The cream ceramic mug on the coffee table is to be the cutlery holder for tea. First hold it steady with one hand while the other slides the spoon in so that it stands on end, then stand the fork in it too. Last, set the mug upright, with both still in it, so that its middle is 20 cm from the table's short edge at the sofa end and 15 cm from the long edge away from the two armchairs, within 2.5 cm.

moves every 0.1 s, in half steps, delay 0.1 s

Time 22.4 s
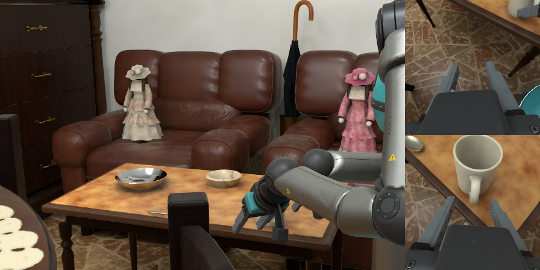C513 R546627570478571567595499532057e627588541 L522622525477570568595500532045e569576426

R458452479482476491500e467504510
R435456493476464485500
R420468510474460484500
R415482527476460485500
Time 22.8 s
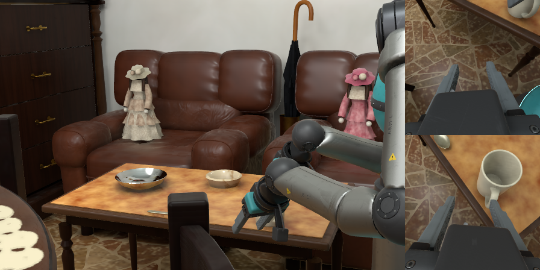C513 R536619567471580552586498551057e621589543 L522622525477570568595500532045e569576426

R418502543485462488500
R421518557489466492500
R422528566492468493500
R424530567493468495500
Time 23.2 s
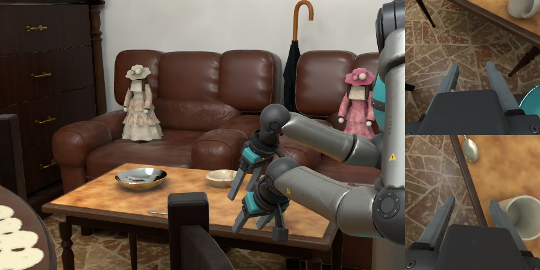C513 R518620577467588534569498572057e605588554 L522622525477570568595500532045e569576426

R424530567493468495500
R424532567493468495500
R428534565495470496500
R437536560495474496500
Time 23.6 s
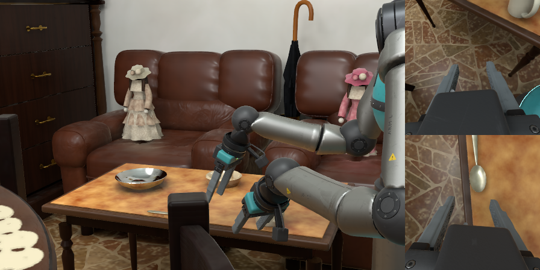C513 R500628593465591520548499588057e588580570 L522622525477570568595500532045e569576426

R451540544496480497500
R469540527497486499500
R487534514
R498524505
